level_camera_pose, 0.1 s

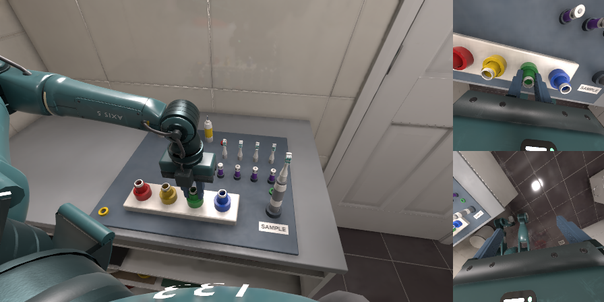R 413 144 107, 0 100 0, 88 0 -48, 110. L -79 417 308, 1 100 0, 99 0 -15, 24. Base. Head 29 42. Camera 485, 0 67 74, 100 0 0
R603536277500600500588500452110 L480604327501600500599500485024 B500500500 E500500

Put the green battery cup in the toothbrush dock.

L480605327501600500599499485036 E499500
